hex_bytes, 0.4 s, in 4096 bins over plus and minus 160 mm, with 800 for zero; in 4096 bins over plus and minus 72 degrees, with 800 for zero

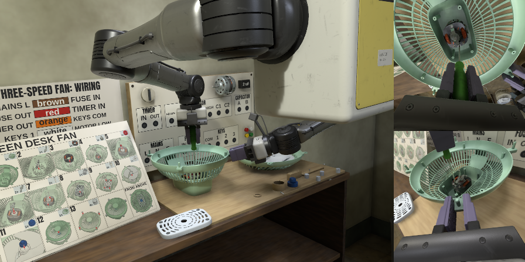R 105 298 1040, -95 26 19, 20 0 98, 16. L -27 242 1049, 1 100 0, 100 -1 6, 19. Base. Camera 431, -1 20 98, 100 6 0

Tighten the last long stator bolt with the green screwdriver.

800800800800800800E7A7FE8048018077FDDB1DFD800800800
